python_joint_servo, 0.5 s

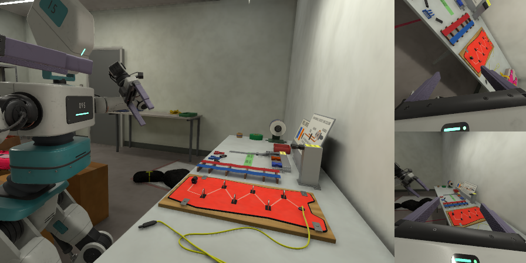R joints -2 60 74 112 -54 90 -15, 321 -397 1177, 71 69 -12, 69 -72 -3, 128. L joints 94 46 -45 140 -89 101 127, 368 112 1042, 58 -33 -75, 38 -70 60, 128. Torso joints 239. Base. Camera 556 -851 1131, 4 99 -16, 100 -3 5
right.servo_j([-0.029, 1.047, 1.297, 1.955, -0.935, 1.566, -0.253])
right.gripper.move(0.128)
left.servo_j([1.637, 0.801, -0.784, 2.445, -1.555, 1.756, 2.222])
left.gripper.move(0.128)
torso.move(0.239)
base.move(0.000, 0.000, 0.000)

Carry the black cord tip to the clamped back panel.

right.servo_j([-0.029, 1.048, 1.296, 1.955, -0.935, 1.566, -0.254])
left.servo_j([1.788, 0.784, -1.032, 2.410, -1.431, 1.737, 2.562])
